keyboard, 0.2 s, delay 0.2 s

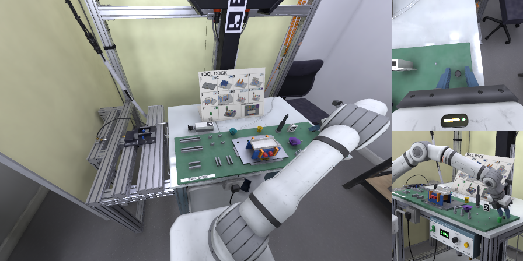R 682 530 565, -9 87 49, 99 0 17, 34. Camera 562, 0 70 72, 100 0 0

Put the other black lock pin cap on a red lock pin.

> x34
